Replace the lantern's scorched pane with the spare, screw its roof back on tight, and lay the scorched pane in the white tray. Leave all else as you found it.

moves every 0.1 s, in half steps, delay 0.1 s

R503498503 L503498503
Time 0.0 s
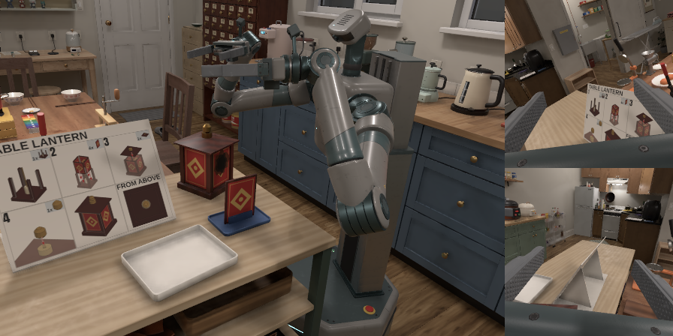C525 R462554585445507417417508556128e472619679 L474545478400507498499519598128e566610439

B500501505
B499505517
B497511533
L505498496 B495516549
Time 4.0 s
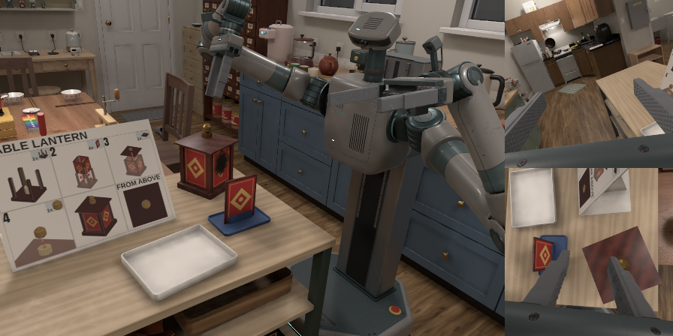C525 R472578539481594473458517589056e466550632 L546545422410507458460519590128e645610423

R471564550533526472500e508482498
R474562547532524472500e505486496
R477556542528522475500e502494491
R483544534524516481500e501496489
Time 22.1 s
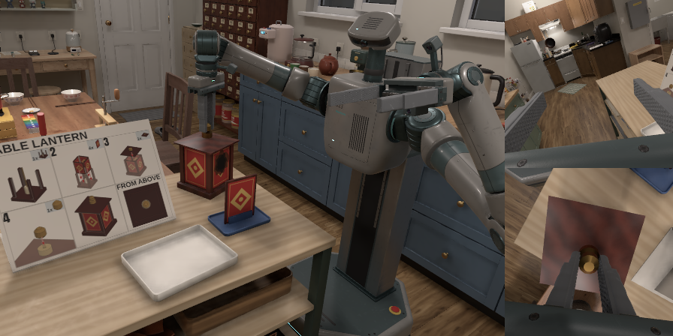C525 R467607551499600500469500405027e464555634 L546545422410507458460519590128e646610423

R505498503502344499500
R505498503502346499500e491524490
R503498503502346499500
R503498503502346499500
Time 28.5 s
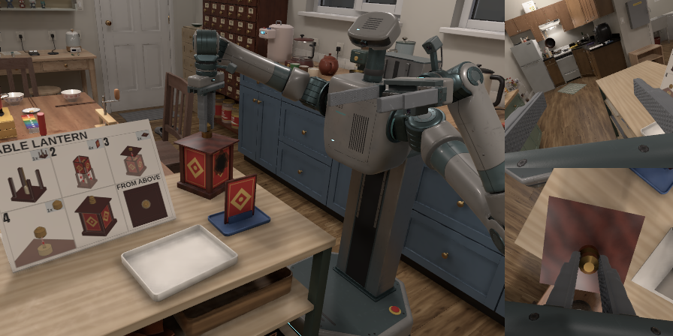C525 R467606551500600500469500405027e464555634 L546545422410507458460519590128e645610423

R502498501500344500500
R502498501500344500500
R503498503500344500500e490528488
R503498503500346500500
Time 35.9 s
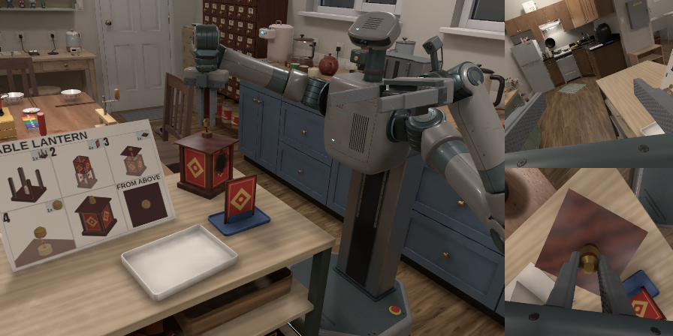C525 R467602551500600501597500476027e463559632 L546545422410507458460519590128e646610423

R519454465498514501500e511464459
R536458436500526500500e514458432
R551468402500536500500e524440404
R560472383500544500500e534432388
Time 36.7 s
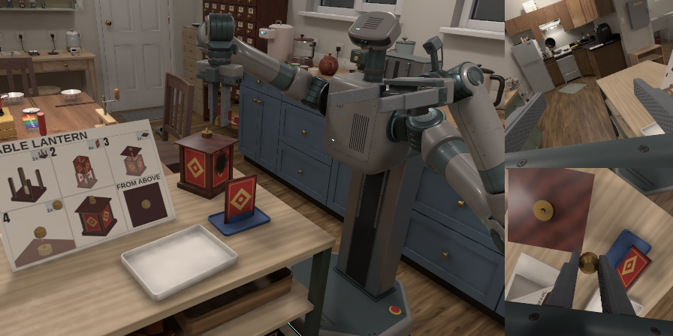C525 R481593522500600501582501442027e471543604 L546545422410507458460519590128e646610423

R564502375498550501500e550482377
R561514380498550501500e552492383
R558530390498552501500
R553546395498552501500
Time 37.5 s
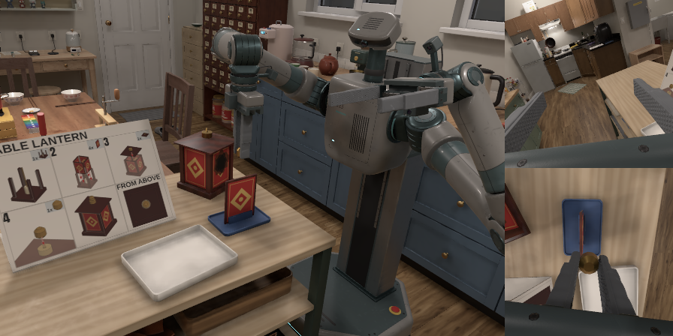C525 R499608486500600501536501407027e485545571 L546545422410507458460519590128e645610423

R536618429498550501500
R535626434498550501500
R534628436498550501500
R534628438498550501500
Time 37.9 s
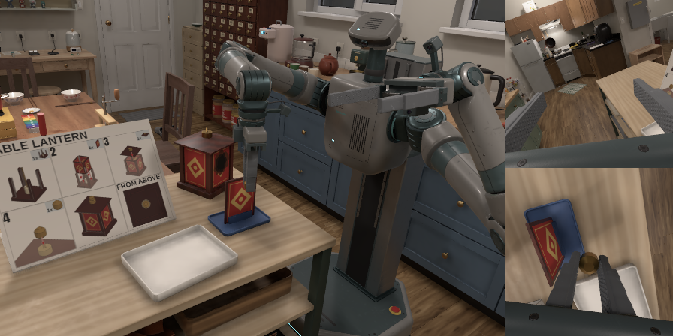C525 R504628475500600501509501400027e489555560 L546545422410507458460519590128e645610423

R533620441496546501500
R528610446499542502500
R521592458498532501500
R515574473498522501500
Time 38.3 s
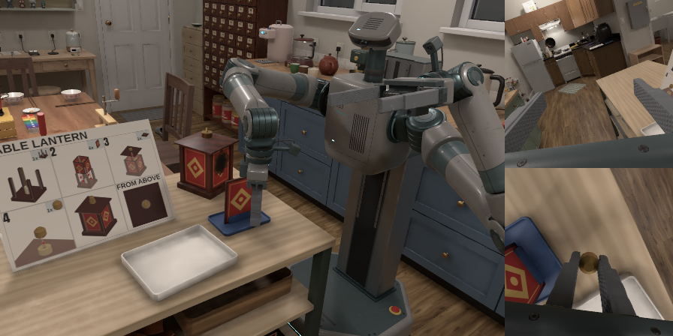C525 R509645466500600501487501401027e494566550 L546545422410507458460519590128e645610423

R509560487498514501500
R505552494
R502546499
R502540501498500501519
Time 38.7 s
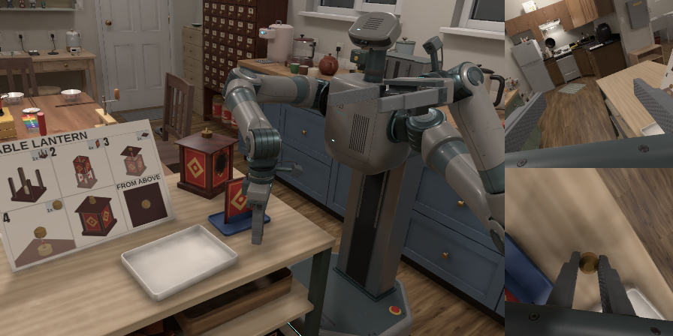C525 R509653465500600501483500402027e495571548 L546545422410507458460519590128e645610423

R501528502
R501514504
R501504504500500500500
hold
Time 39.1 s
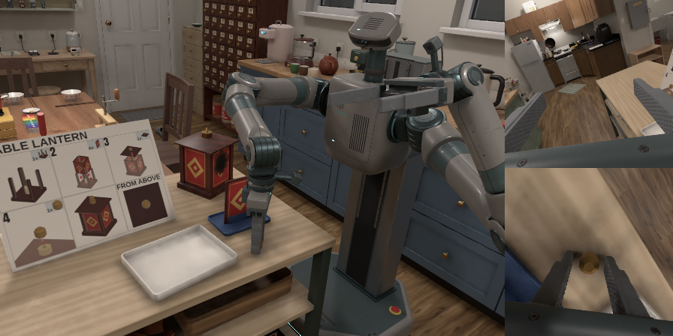C525 R509656465500600500483500401046e494573548 L546545422410507458460519590128e645610423

hold
R501498502
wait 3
R501472504
R500442506500502500511
R494410516495512497500
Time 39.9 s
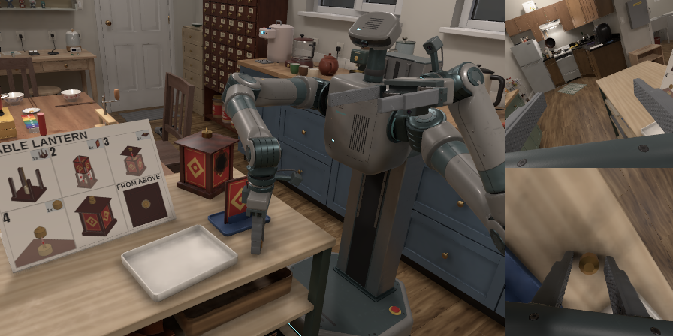C525 R509655465500600500483500401046e495572548 L546545422410507458460519590128e645610423

R489390532490524495500
R480386547487534491500
R477386557485542490500
R475390559485546490500e451428591
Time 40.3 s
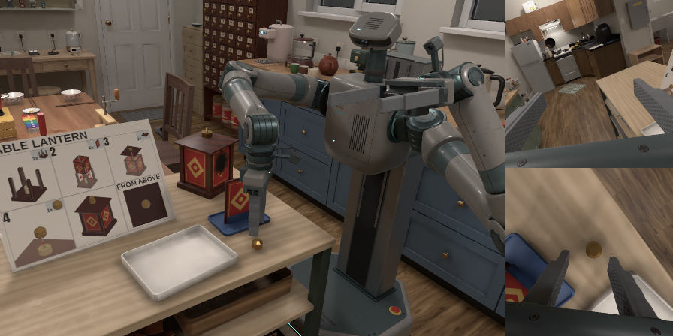C525 R507639469502600495471496404057e488561558 L546545422410507458460519590128e645610423

R474392562485546490500e455430596
R474392562482546488500e458432600
R475394564482546488500
R471400567482548488500
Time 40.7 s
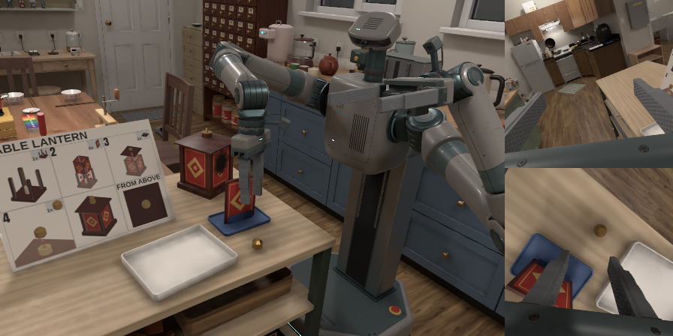C525 R503620479505599484445489417057e481550574 L546545422410507458460519590128e645610423

R470406569484548488500
R469414571484548488500
R465420575484546488500
R464428579485546490500
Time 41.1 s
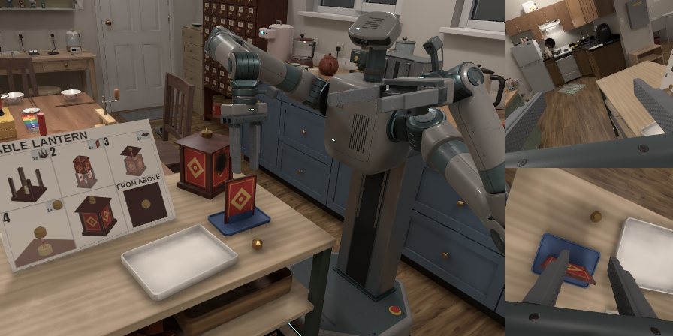C525 R498607490505596473425486435057e476542592 L546545422410507458460519590128e645610423

R462436584485546490500
R459446589485548490500e483474623
R456456594482548488500e487480629
R453464599482548488500
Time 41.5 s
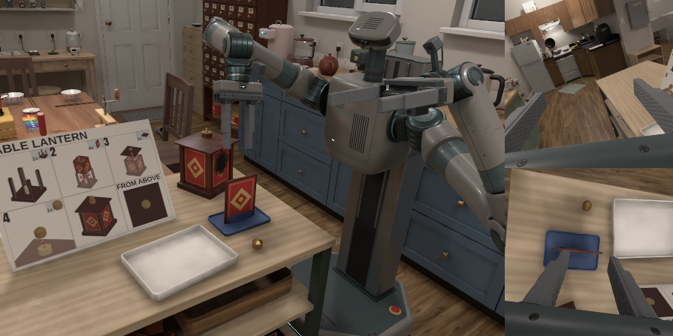C525 R492599501503594465412486455057e473537611 L546545422410507458460519590128e646610423

R452472601482546488500
R451480606483546490500
R450486608485546490500
R447492611485546490500e502520639
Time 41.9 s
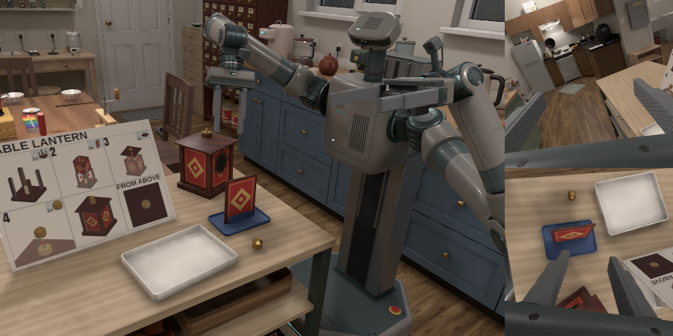C525 R485594516498590456403488480057e472538633 L546545422410507458460519590128e646610423

R445494614484546488500e508526637
R446496615484548488500
R448496615485546490500
R451498606485544492500
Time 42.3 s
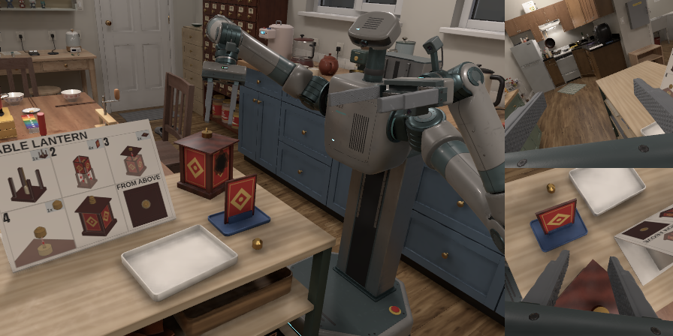C525 R476594534491586449400493506057e474542655 L546545422410507458460519590128e646610423

R455498596487540491500
R464498577490532493500
R473498558492524494500
R485498535
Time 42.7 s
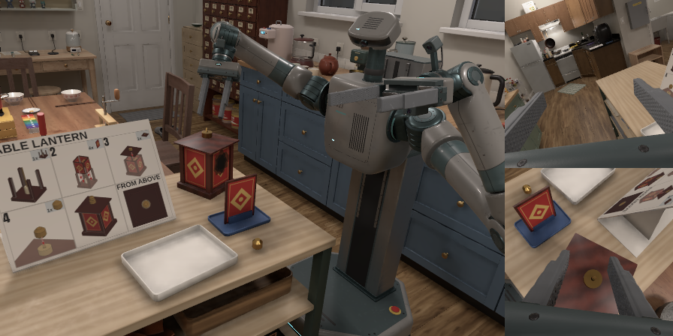C525 R469593548484582446404499527057e477549670 L546545422410507458460519590128e646610423

hold
hold
hold
hold
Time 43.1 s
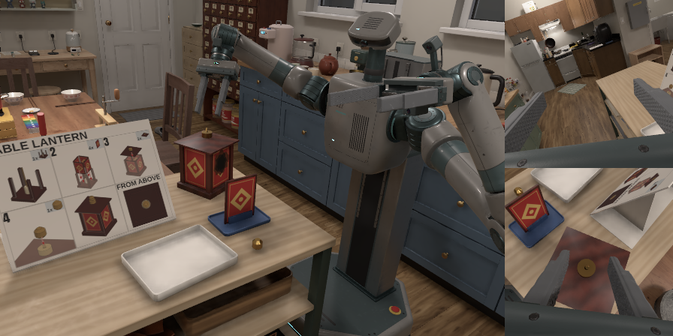C525 R468593551482582445405500531057e477550672 L546545422410507458460519590128e645610423

R499516498e499498496
R500536494
R500552492
R500558492
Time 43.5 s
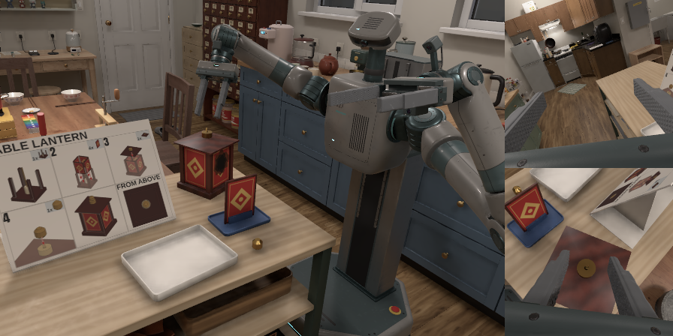C525 R467597550482582445405500531057e477550672 L546545422410507458460519590128e645610423

R498554492
R498550494
R498544494
R501538496
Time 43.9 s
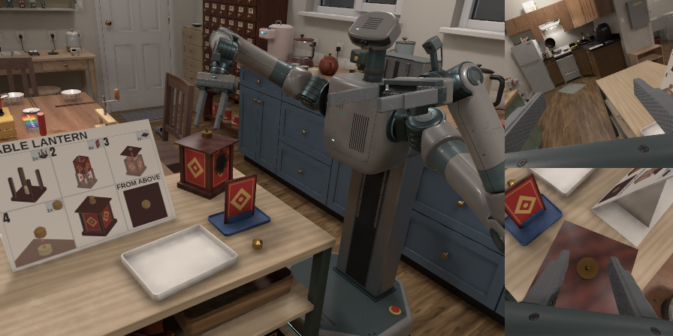C525 R467606549482582445405500531057e475553671 L546545422410507458460519590128e645610423

R501526498
hold
hold
R501500502498500501460
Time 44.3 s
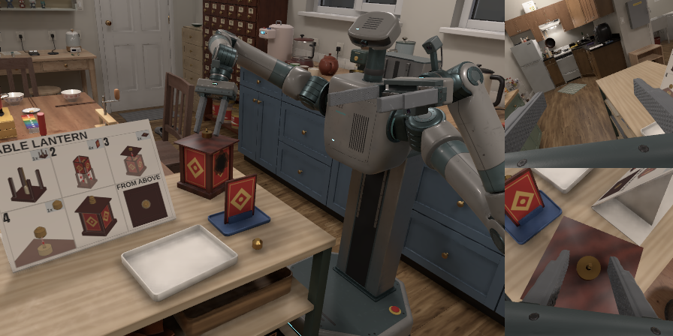C525 R467609548482582445405500531057e474555670 L546545422410507458460519590128e645610423

R501498502500500500460
R501498502500500500460
R502498501500500500490
R502498501500500500490
R502498501500500500490
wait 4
R502476501e506484498 L485510521503496497460
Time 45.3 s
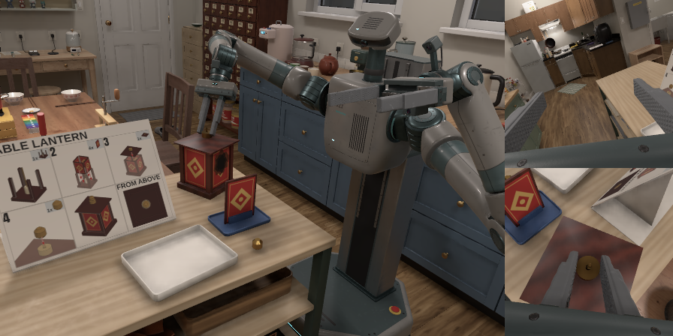C525 R467609548482582445405500531032e474555670 L546545422410507458460519590128e645610423

R502454501 L465524543507494494460
R502428501 L439540572512490490460
R501416504 L424550591516486489460
R501410502 L415556602519484486464e342450502
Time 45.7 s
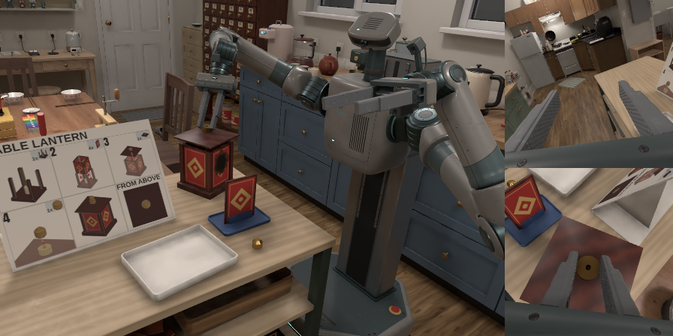C525 R467601548482582445405500531032e476551670 L538551430412513454456516589056e633608422

R494408500498502501500 L413558608519482486500e352430505
R476404490499506502500 L411558609518482484500e366406511
R457402481501512502500 L413560610518482484500e372396518
R435398471500516500500e503460468 L413560608518482484500e375390528
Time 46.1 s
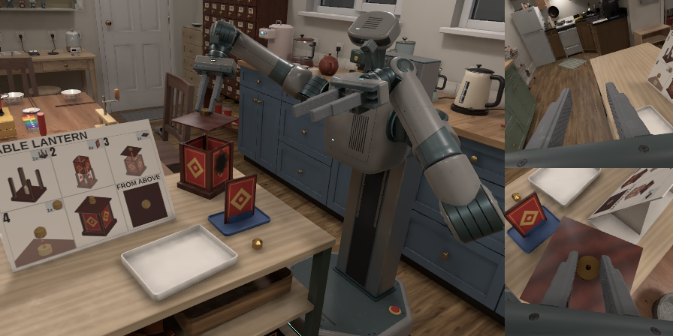C525 R464587547481582446406500533032e477545668 L524560447418524448449511585050e611595423

R423394464500518500500e503450439 L415562610520482484500e376390540
R416394460498520501500e505450430 L416562612520482484500e375390550
R411392459499522502500e505446422 L421562614520484484500e382382561
R409394458499526502500e505446415 L427562617520484484500e390376573
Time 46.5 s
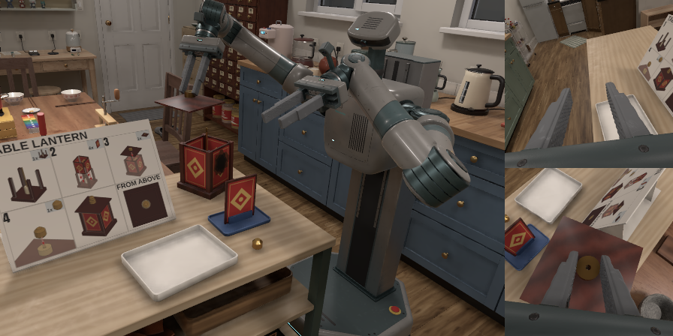C525 R449569540475582448410501544032e478537658 L508571466427538443441506580050e591578430

R404400457499528502500e505450409 L432562619521482486500e395378584
R397412453499532502500e506452398 L438564624521482486500e392390596
R393430452499538502500 L443564629521482486500e391408606
R396452455499540502500 L448562631520484484500e398414615
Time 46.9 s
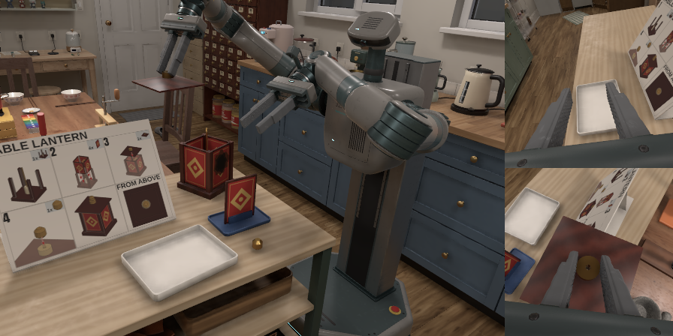C525 R435557534468582452417501556032e479529644 L499580483435548441434503575050e573559445

R410474461499538502500 L453562634520484484500e406414623
R429486470501532502500 L458562637521484486500e419410631
R448494479501524504500 L463560640521482486500e430410639
R469496488501516502500 L468560640521482486500e438416647
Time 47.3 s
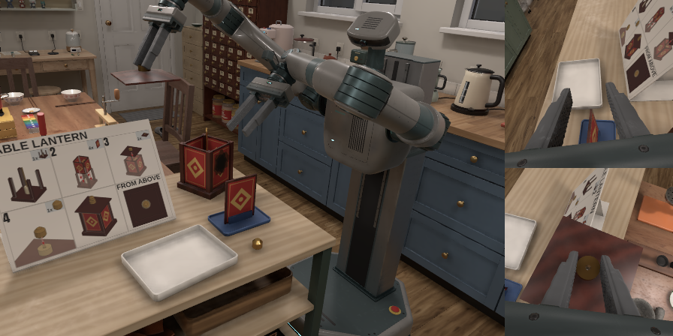C525 R421554528459582460430500571032e480526631 L490591507446561441426501568050e559545465

L468560640521482486500e446422653
L467560639521484486500e451436654
L467560639521484486500e448468644
L469556630521484488500
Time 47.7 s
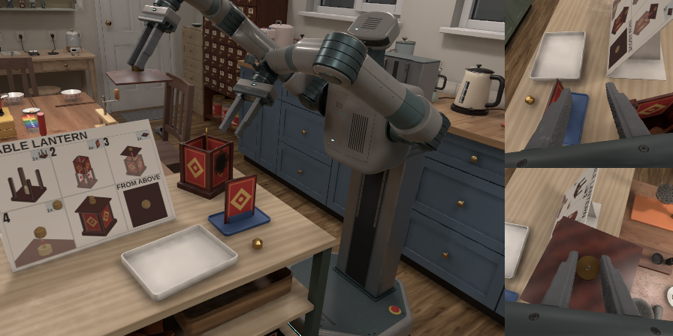C525 R420554528458582461432500573032e480526629 L485600526456569443421500561050e551534490

L472552618519486488500
L478542596516490491500
L483530571510492493500
L492516544
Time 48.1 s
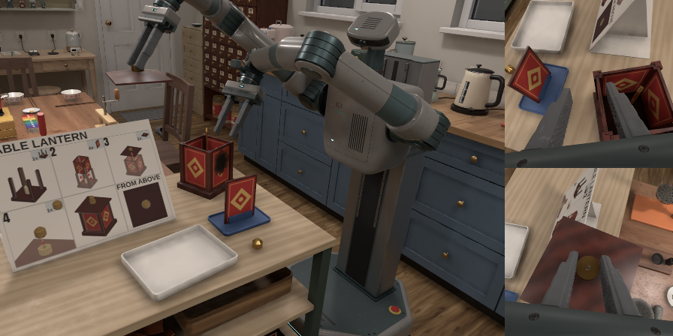C525 R419555528458582461432500573032e480526629 L481607542465577446417500555050e543538504

L498506523504498499500
hold
hold
hold
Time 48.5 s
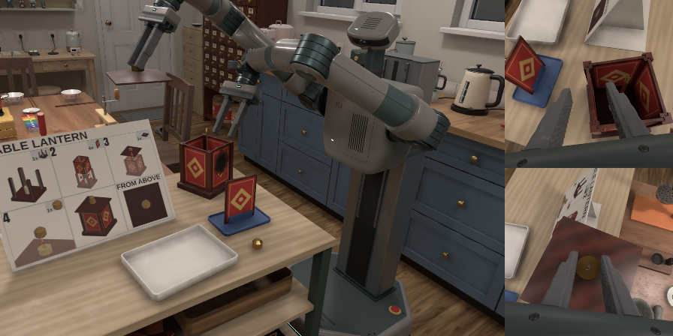C525 R420554528458582461432500573032e480526629 L480608545466578447416500554050e542539507

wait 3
R506496498
R508496498 L506496498
hold
R506494498 L506496498
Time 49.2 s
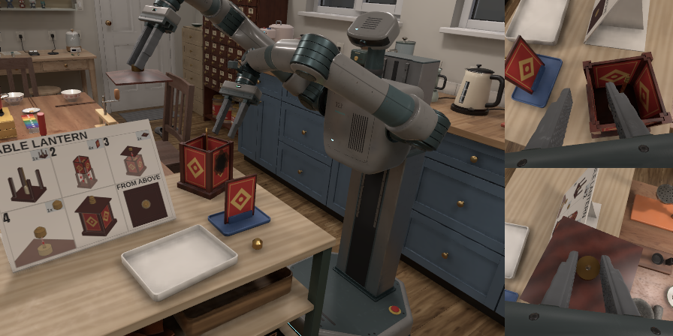C525 R420554528458582461432500573032e480526629 L480608545466578447416500555050e542539507

hold
hold
hold
L495518489500500500480
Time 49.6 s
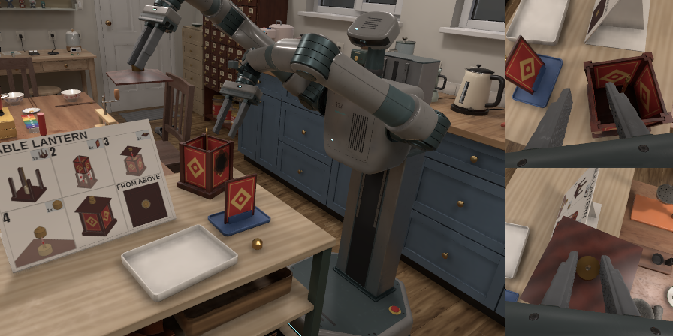C525 R420554528458582461432500573032e480526629 L481608545466578447416500555050e542539506

L488538481
L488554479
L491558484
L498556492
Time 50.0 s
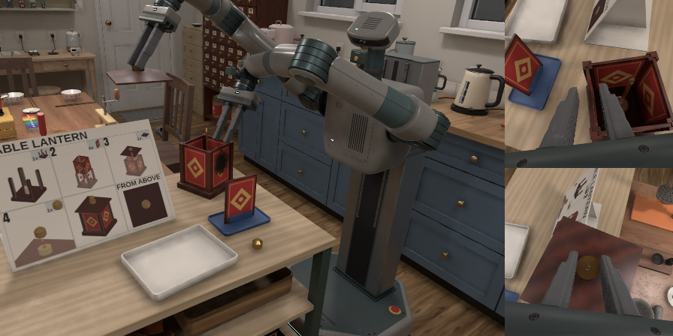C525 R420554528458582461432500573032e480526629 L478615542466578447416500554030e540543505

L501550498
L502534499
hold
hold
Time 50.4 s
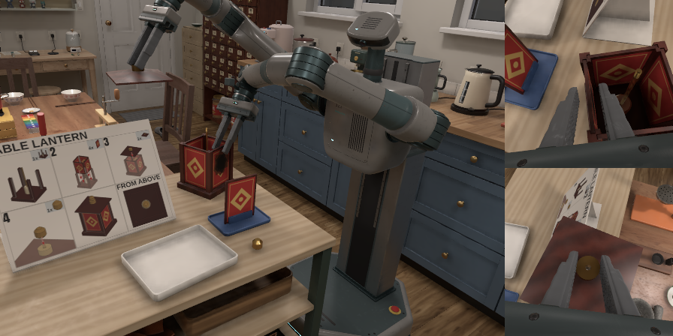C525 R420554528458582461432500573032e480526629 L478622542466578447416500554030e538547505

L504500499500502500470
hold
hold
hold
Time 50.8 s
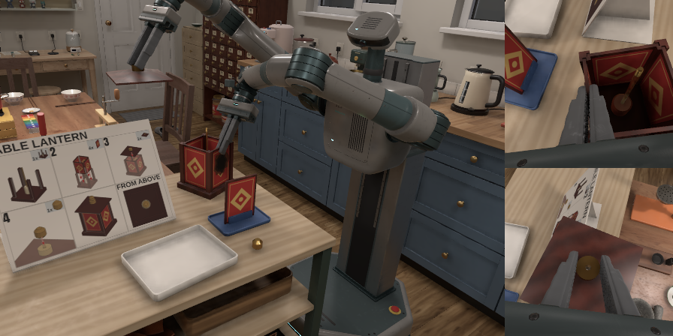C525 R420554528458582461432500573032e480526629 L478622542465578447417500555004e538547504

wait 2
L502470499
L502442499
L504412499
L504396501
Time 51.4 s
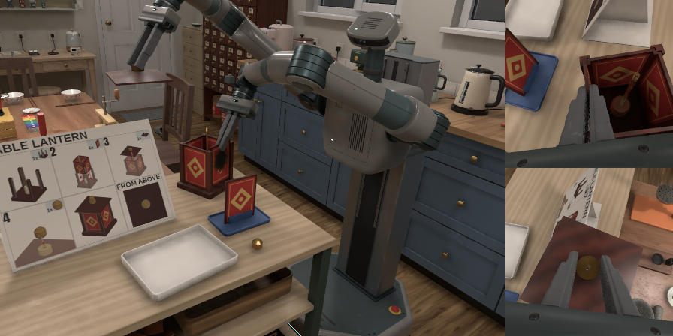C525 R420554528458582461432500573032e480526629 L478616542465578448417500555004e540543504

L504386499
L504384499e535432515
L504382499e544422523
L504384499e545424525
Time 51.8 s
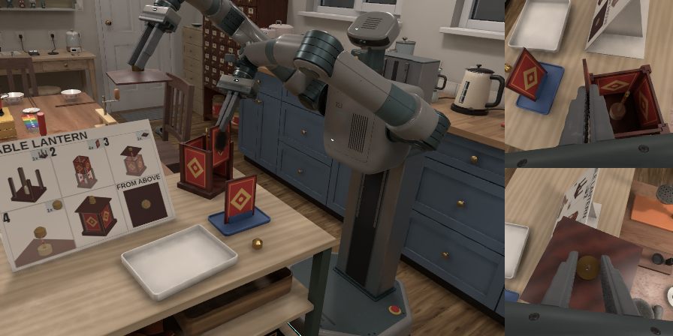C525 R420554528458582461432500573032e480526629 L478598542466578447417500555004e545533506

L507384494498500501500
L509390481495502497500e544440514
L519414443488506487500e546444495
L526440403479512479500e544458471
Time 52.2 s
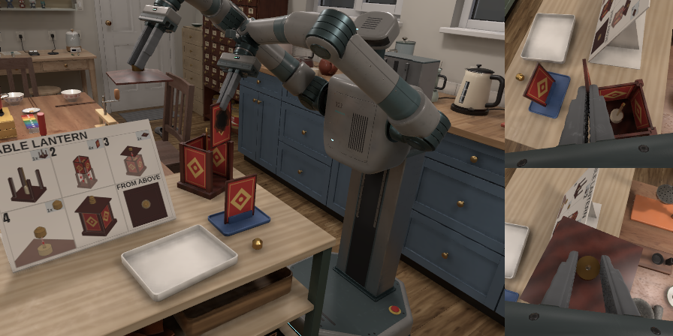C525 R420554528458582461432500573032e480526629 L479580538467577445418505556004e553523508

L533468368473516470500e545464454
L534490351470516467500e543474448
L524510345472516467500e533488443
L512526347472514468500
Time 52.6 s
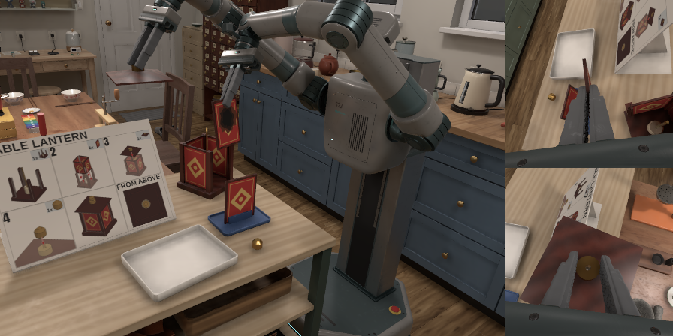C525 R420554527458582461432500573032e480526629 L483579518474573437424525561004e560517500

R504496501 L497542351475514472500
L484556357478512475500
L473566364482512480500
L465574371484510482500
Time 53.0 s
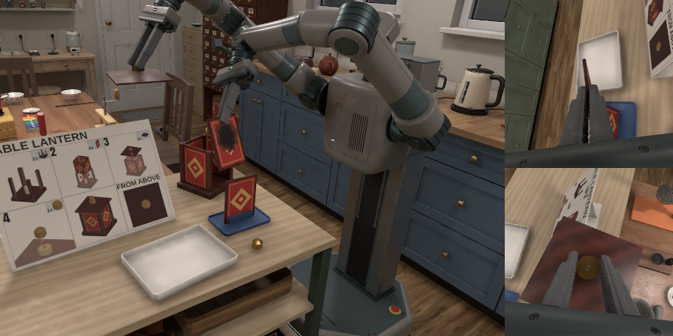C525 R420554528458582461432500573032e480526629 L481586495480569430434543561004e560522490

L458580377485508485500
L455584380486508487500
L451586381487508489500
L450588383488508489500e465584458
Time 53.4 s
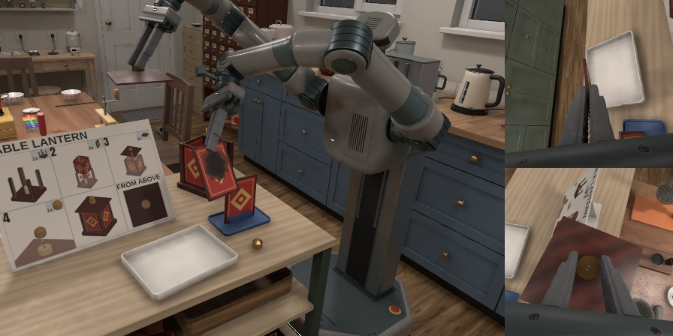C525 R420554528458582461432500573032e480526629 L474600476482565426440553561004e556532483

L450588383488508489500
L450588385488508489500
L454582392488508489500
L457572402489506491500
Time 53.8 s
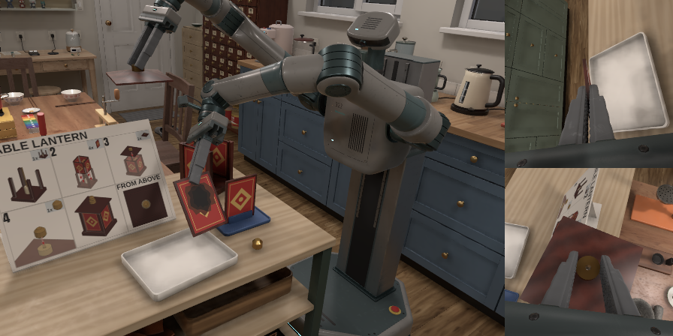C525 R420554528458582461432500573032e480526629 L466614458484562423447560559004e551545477

L465558423491506492500
L475542441493504496500
L486524465
L495510483
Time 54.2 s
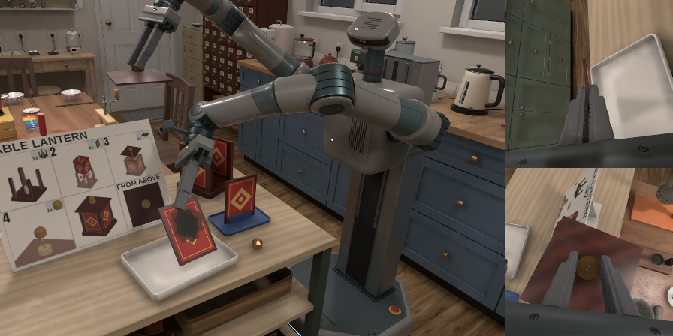C525 R420554528458582461432500573032e480526629 L460622447485559421450565558004e548553476

hold
L502498499500500500500
hold
hold
L501514504498500499500
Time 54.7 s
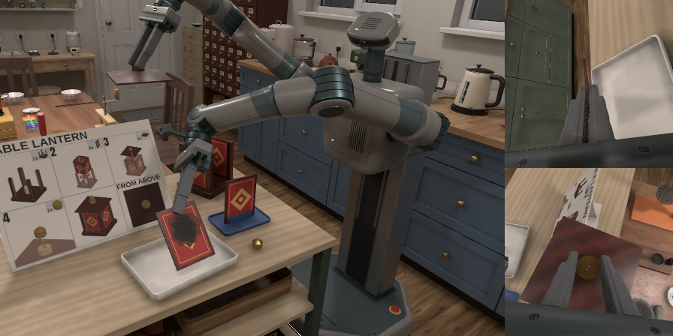C525 R420554528458582461432500573032e480526629 L460622446485559421451565558004e547553476

L498530507497500497500
L496544507494500493500
L496550507492500494500
L496548507492500494500e473554514
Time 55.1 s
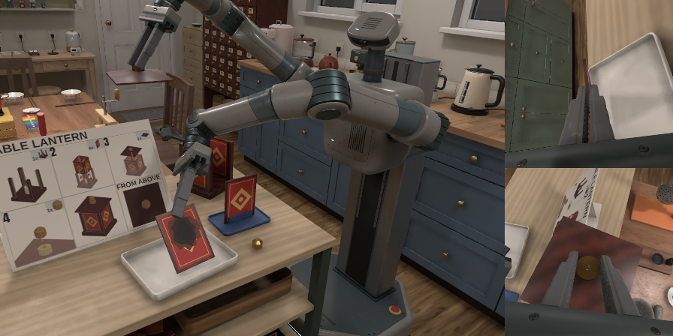C525 R420554528458582461432500573032e480526629 L459627447486558420452567557004e544558478

L498542507492500494540e477556509
L500530506494500495540e486548502
L502516501498500499540
L502504499500500500540
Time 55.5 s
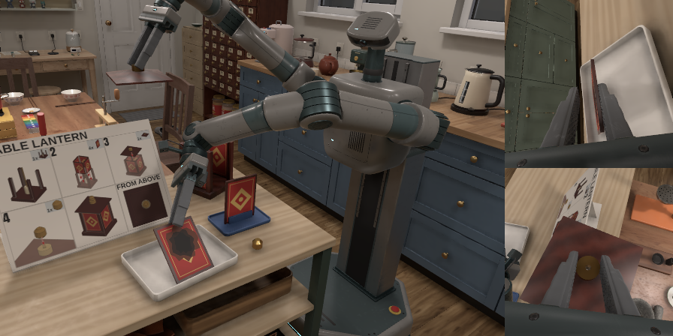C525 R420554528458582461432500573032e480526629 L459634448488555417454571554053e542564479

L502498499500500500540
L502498501500500500540
L504498501500500500531
hold
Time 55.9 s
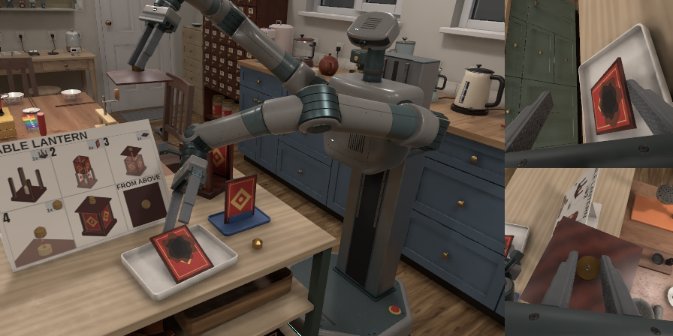C525 R420554528458582461432500573032e480526629 L459634449488555417454571554124e542565479

L502498501
L496500507
L490502515
L485506521
